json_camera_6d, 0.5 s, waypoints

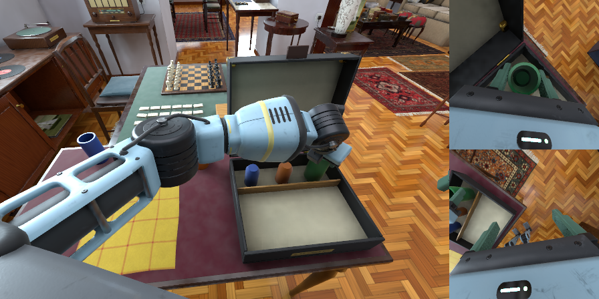R 422 80 301, 10 59 80, 82 40 -40, 110. L 288 22 569, 41 33 85, 65 54 -53, 54. Base. Head 15 46. Camera 1327, 0 -69 -72
{"right": {"position": [0.422, 0.080, 0.301], "rotation": [0.557, -0.700, 0.447, 0.824, 0.398, -0.403], "gripper": 0.110}, "left": {"position": [0.288, 0.022, 0.569], "rotation": [0.634, -0.773, -0.006, 0.655, 0.541, -0.528], "gripper": 0.054}, "base": [0.000, 0.000, 0.000], "head": [0.260, 0.802]}

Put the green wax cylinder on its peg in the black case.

{"right": {"position": [0.422, 0.081, 0.301], "rotation": [0.557, -0.700, 0.447, 0.824, 0.398, -0.403], "gripper": 0.110}, "left": {"position": [0.288, 0.028, 0.574], "rotation": [0.634, -0.773, -0.005, 0.655, 0.541, -0.528], "gripper": 0.076}, "base": [0.000, 0.000, 0.000], "head": [0.259, 0.802]}
